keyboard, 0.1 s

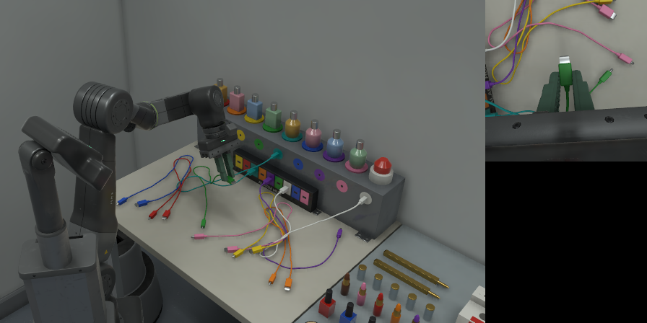R -22 922 1314, 26 92 -29, -74 0 -67, 15. Base. Camera 1068, 1 55 83, 100 -2 0

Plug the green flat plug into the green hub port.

> d5 r2 w2 q6 x15
